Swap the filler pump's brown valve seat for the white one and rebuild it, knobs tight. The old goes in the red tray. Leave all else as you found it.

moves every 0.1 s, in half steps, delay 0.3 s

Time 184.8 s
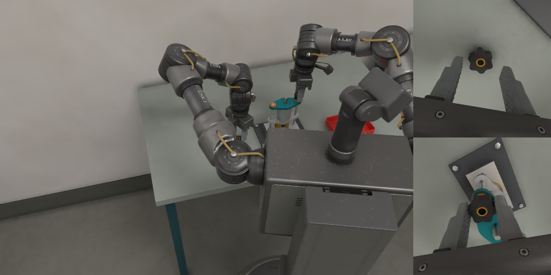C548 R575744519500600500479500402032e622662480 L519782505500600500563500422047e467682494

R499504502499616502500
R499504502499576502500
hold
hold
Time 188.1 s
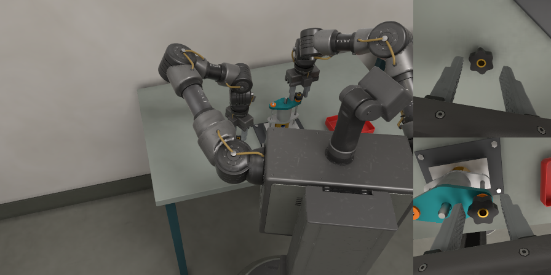C548 R575745519500600500588500548046e619654474 L519782506500600500563500422047e467682494

R500500500500380500500e501498498
R500500500500378500500e501496498
R501500498500378500500e500500500
R503498499500378500500e502502501
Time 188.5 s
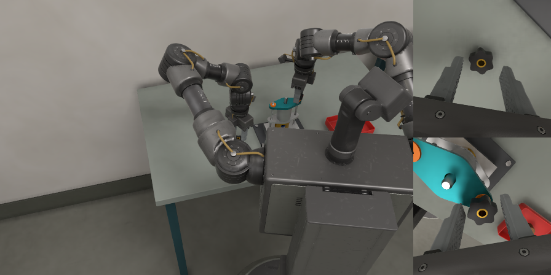C548 R575744519500600500532500595046e619654474 L519782506500600500563500422047e467682494

R502500501500378500500
R500500500500378500500
R498500499500404500500
R501498498500448500500
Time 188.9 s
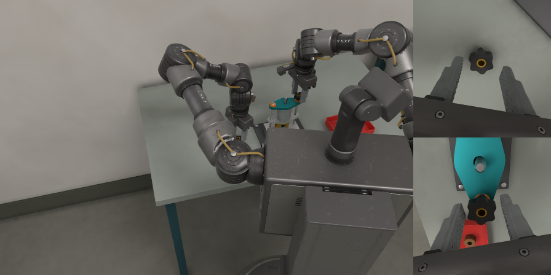C548 R575744519500600500450500586046e619654474 L519782506500600500563500422047e467682494

R501500498500484500477
hold
hold
R500498500
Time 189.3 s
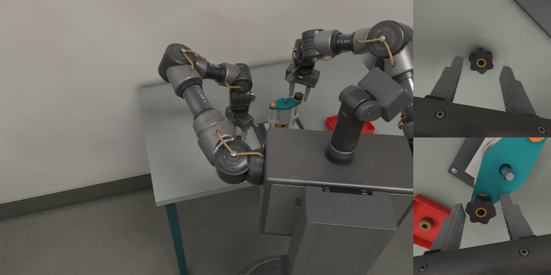C548 R575744519500600500412500547046e617651472 L519782506500600500563500422047e467682494

hold
hold
R497498501500526500500
R497498501500570500500
R497498501500606500500
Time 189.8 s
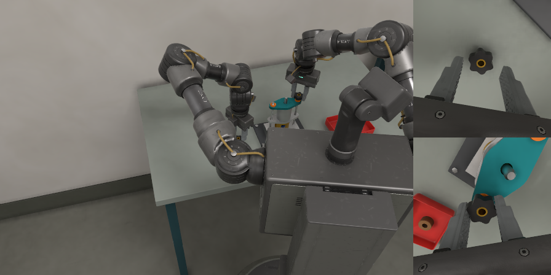C548 R575745519500600500412500548032e617651472 L519782506500600500563500422047e467682494

R497498501500622500500
R497498501500624500500
R497498501500626500500
R497498501500624500500
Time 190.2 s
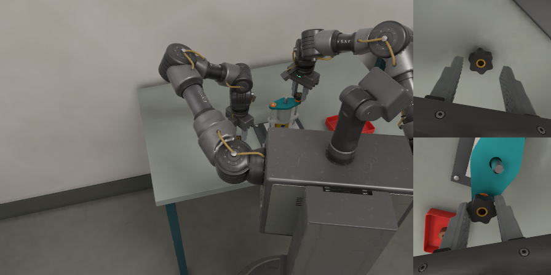C548 R575745519500600500446500584032e619654475 L519782506500600500563500422047e467682494

R497498501500624500500
R497498501500622500500
R497498501500624500500e508520511
R497498501502624501500e504508505
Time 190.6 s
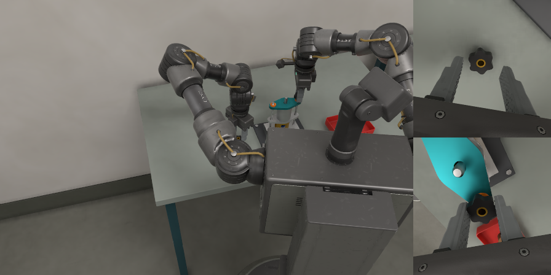C548 R575745519500600500528500596032e621660478 L519782506500600500563500422047e467682494

R498498504502624501500e502502501
R498498504500626500500e501500498
R498498504502622501500e500498500
R498498504502622501500e501496498
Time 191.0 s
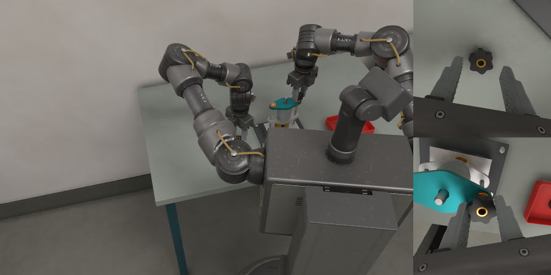C548 R575745519500600500590500543032e622662480 L519782506500600500563500422047e467682494

R498498504502622501500e501498498
R499498502502624501500e502500501
R499498502502622501500e499500502
R499498502500624500500e500498500
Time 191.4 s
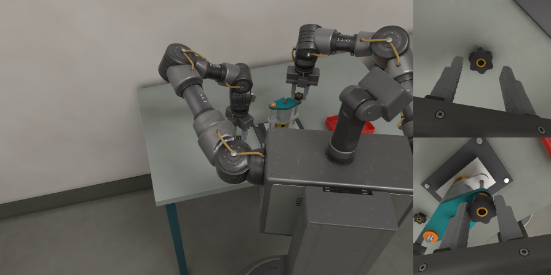C548 R575745519500600500596500471032e622662480 L519782506500600500563500422047e467682494

R499498502500622500500e500500500
R499500502500624500500e500500500
R499500502500624500500e498498499
R499500502500622500500e496496498
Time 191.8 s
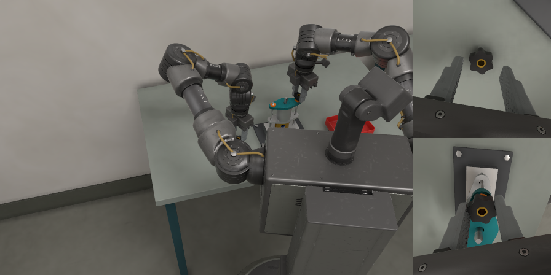C548 R575745519500600500532500405032e622662480 L519782506500600500563500422047e467682494

R499500502500622500500e498500499
R499500502500622500500e498500499
R499500502500622500500
R500500500500598500500
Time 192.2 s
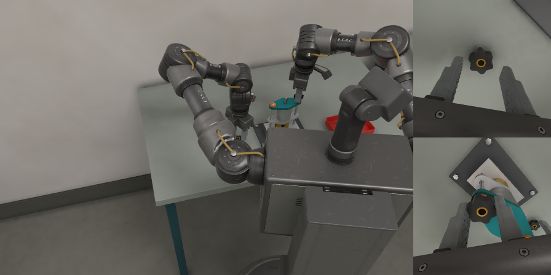C548 R575745519500600500459500409032e622662480 L519782506500600500563500422047e467682494

R500498500500552500500
hold
hold
R500498500500500500514
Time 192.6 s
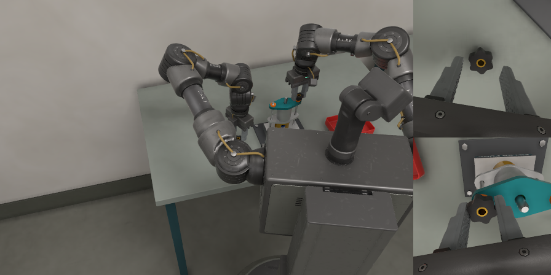C548 R575745519500600500405500470032e623664481 L519782506500600500563500422047e467682494

hold
hold
hold
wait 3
R500500500
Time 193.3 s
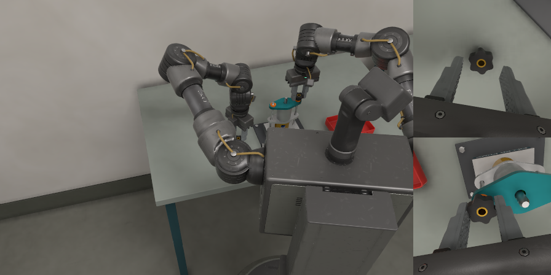C548 R575745519500600500404500472032e623664481 L519782506500600500563500422047e467682494

R500502500500492500500
R500502500500452500500
R500500500500410500500e491476488
R501498498500386500500
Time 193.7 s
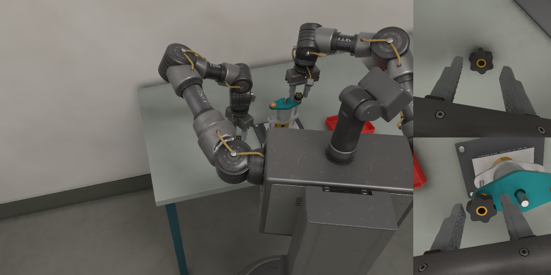C548 R575745519500600500404500471046e623664481 L519782506500600500563500422047e467682494

R501498498500380500500
R501500498500378500500
R500500500500378500500e485470481
R500498500500378500500
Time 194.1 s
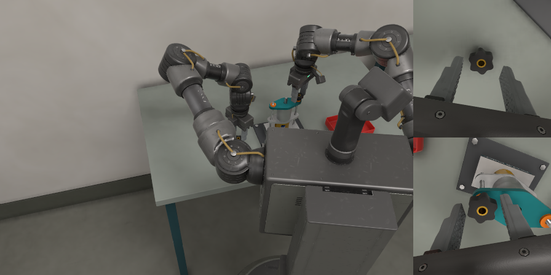C548 R575745519500600500447500415046e622660478 L519782506500600500563500422047e467682494

R500498500500380500500e492482486
R498500499502378501500e497492494
R500500500502378501500e501496498
R502500501500380500500e500498500
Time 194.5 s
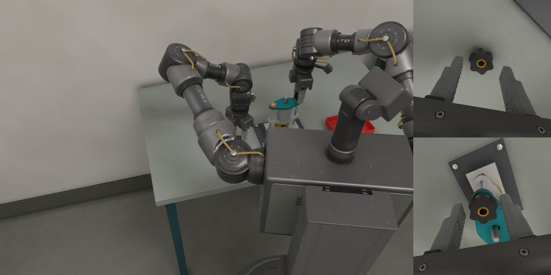C548 R575745519500600500528500404046e619655475 L519782506500600500563500422047e467682494

R502498501500380500500e500500500
R500500500500378500500e500500500
R500500500500376500500e500500500
R501500498500378500500e499502502
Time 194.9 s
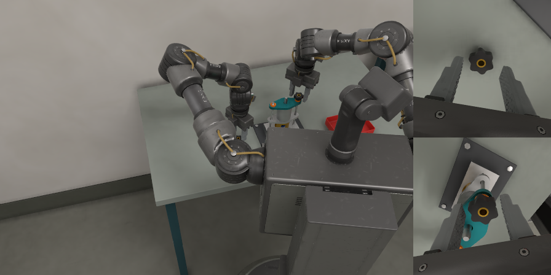C548 R575745519500600500585500447046e619654475 L519782506500600500563500422047e467682494

R501500498500380500500e502502501
R500498500500380500500e501498498
R500498500500378500500e498498499
R500500500500378500500e500500500
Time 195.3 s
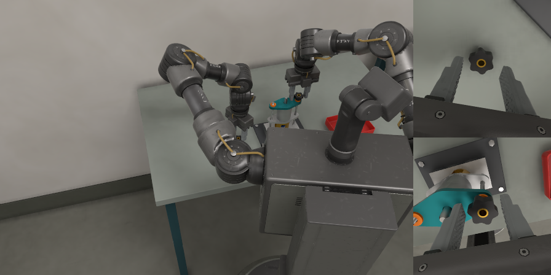C548 R575745519500600500596500530046e619654475 L519782506500600500563500422047e467682494

R500500500500376500500e502502501
R500500500500378500500e502502501
R500500500500378500500e501498498
R500500500500378500500e499498497
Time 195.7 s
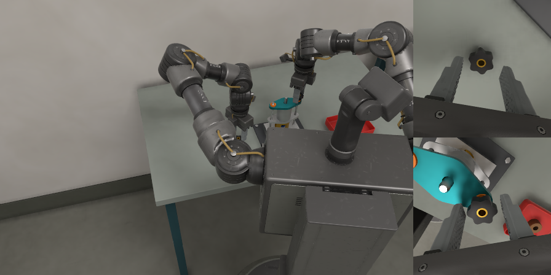C548 R575745519500600500532500595046e619654475 L519782506500600500563500422047e467682494

R500500500500378500500e501498498
R501500498500378500500
R501500498500384500500
R501498498500424500500
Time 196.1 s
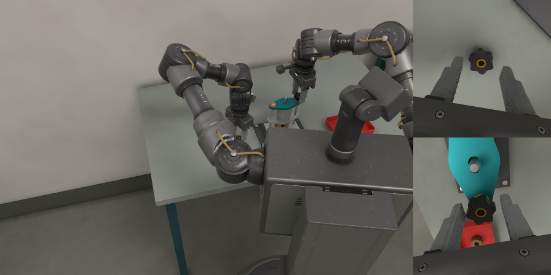C548 R575745519500600500450500587046e619654474 L519782506500600500563500422047e467682494

R500498500500470500477
R500500500
hold
hold
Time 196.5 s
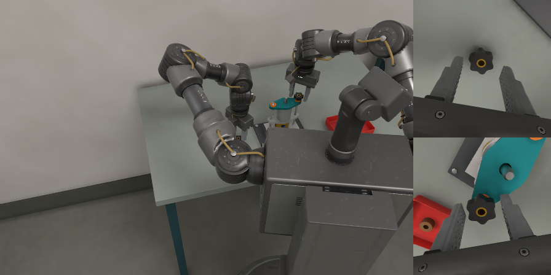C548 R575745519500600500412500548046e617651472 L519782506500600500563500422047e467682494

R497500501500508500500
R497500501500548500500
R497500501500590500500
R497500501500616500500
